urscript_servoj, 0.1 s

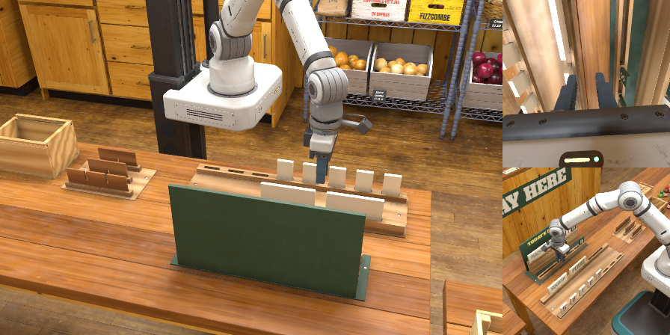R joints 46 39 86 0 54 -52, 481 -434 172, 0 0 -100, 11 -99 0, 26. Torso joints 546. Base. Camera 735 -1455 885, -32 77 -55, 93 38 -2
servoj([0.7991, 0.6884, 1.5090, -0.0053, 0.9443, -0.9050])
rq_move(195)
set_torso([0.546])
set_base([0.000, 0.000, 0.0000])

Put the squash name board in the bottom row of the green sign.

servoj([0.7251, 0.7298, 1.5103, -0.0008, 0.9004, -0.8340])
